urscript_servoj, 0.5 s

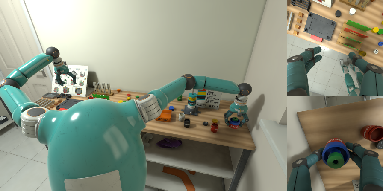R joints 87 69 122 70 86 84 3, 120 -779 63, 0 -1 -100, 52 85 -1, 48, tips 0 -32 145, 12 32 146, -12 33 147. L joints 103 69 -55 91 -86 100 -52, 545 244 284, 25 -5 -97, -16 -99 1, 70, tips 0 44 145, 12 -43 146, -12 -43 146. Torso joints 458. Base. Camera -528 -148 708, 87 -11 -49, -16 -99 -6
servoj([1.5196, 1.2071, 2.1209, 1.2136, 1.4966, 1.4596, 0.0454]) # right
rq_move(158) # right
set_thumb([0.000, -0.032, 0.145]) # right
set_index([0.012, 0.032, 0.146]) # right
set_middle([-0.012, 0.033, 0.147]) # right
servoj([1.7898, 1.2086, -0.9682, 1.5963, -1.5085, 1.7386, -0.9135]) # left
rq_move(114) # left
set_thumb([0.000, 0.044, 0.145]) # left
set_index([0.012, -0.043, 0.146]) # left
set_middle([-0.012, -0.043, 0.146]) # left
set_torso([0.458])
set_base([0.000, 0.000, 0.0000])

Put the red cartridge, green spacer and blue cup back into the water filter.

servoj([1.7726, 1.0059, 1.8290, 1.3745, 1.4418, 1.5952, 0.1232]) # right
rq_move(188) # right
set_thumb([0.000, -0.014, 0.141]) # right
set_index([0.012, 0.018, 0.144]) # right
set_middle([-0.012, 0.018, 0.144]) # right
rq_move(113) # left
set_thumb([0.000, 0.044, 0.146]) # left
set_index([0.012, -0.042, 0.146]) # left
set_middle([-0.012, -0.042, 0.146]) # left
